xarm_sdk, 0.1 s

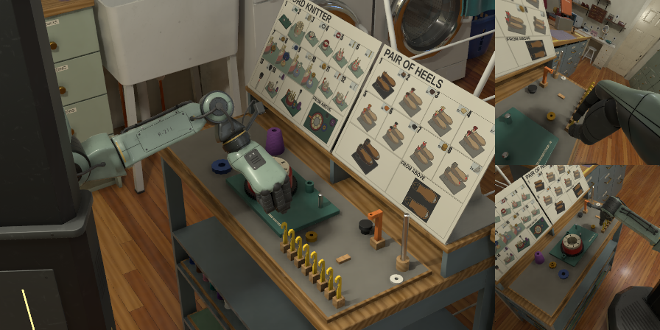R 173 -472 127, 13 -17 -98, -81 -58 0, 2, tips 20 41 149, 21 71 150, 8 53 90, -14 48 80. Base. Camera -1246 -460 1202, 83 3 -56, 0 -100 -5
arm.set_servo_cartesian([173.4, -472.1, 127.2, -179.8, -12.3, -54.6])
arm.set_gripper_position(16)
arm.move_thumb(19.7, 40.7, 148.8)
arm.move_index(21.3, 71.2, 149.9)
arm.move_middle(8.0, 52.6, 89.9)
arm.move_ring(-13.9, 48.4, 79.6)
base.move(0.0, 0.0, 0.0)

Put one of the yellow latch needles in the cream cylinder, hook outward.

arm.set_servo_cartesian([159.4, -473.1, 127.1, -180.1, -13.0, -57.6])
arm.set_gripper_position(18)
arm.move_thumb(19.3, 39.9, 148.5)
arm.move_index(21.0, 71.5, 149.9)
arm.move_middle(8.7, 52.5, 89.6)
arm.move_ring(-13.9, 48.2, 80.2)
